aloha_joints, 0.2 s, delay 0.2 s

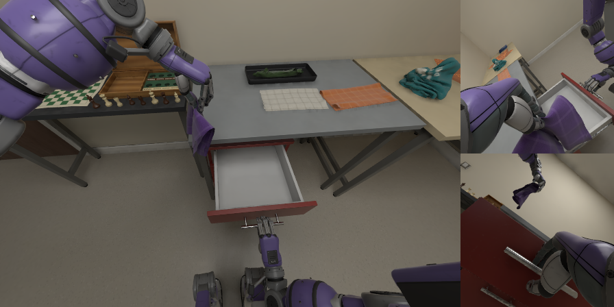R joints 24 26 -82 65 -100 -91 142, 279 -132 602, 85 0 -53, 53 0 85, 33, tips 15 23 124, 21 70 125, 5 71 125, -13 71 121. L joints 109 34 -68 87 106 -78 -43, 523 48 992, 0 0 -100, 7 100 0, 0, tips 15 -38 125, 23 -51 126, 5 -51 126, -13 -47 122. Torso joints 392. Base. Head -5 55. Camera 171 -6 1260, 57 -5 -82, -9 -100 0
[1.902, 0.597, -1.188, 1.519, 1.843, -1.368, -0.754, 0.00, 0.015, -0.038, 0.125, 0.023, -0.051, 0.126, 0.005, -0.051, 0.126, -0.013, -0.047, 0.122, 0.414, 0.451, -1.435, 1.126, -1.743, -1.592, 2.475, 0.34, 0.015, 0.023, 0.124, 0.021, 0.070, 0.125, 0.005, 0.071, 0.125, -0.013, 0.071, 0.121, 0.392, 0.000, 0.000, 0.000, -0.086, 0.958]

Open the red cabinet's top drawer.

[1.902, 0.597, -1.188, 1.519, 1.843, -1.368, -0.753, 0.00, 0.019, -0.071, 0.109, 0.018, -0.030, 0.115, 0.005, -0.040, 0.120, -0.013, -0.047, 0.122, 0.410, 0.499, -1.442, 1.229, -1.701, -1.547, 2.420, 0.36, 0.015, 0.021, 0.124, 0.021, 0.071, 0.125, 0.004, 0.072, 0.125, -0.013, 0.072, 0.122, 0.392, 0.000, 0.000, 0.000, -0.086, 0.958]
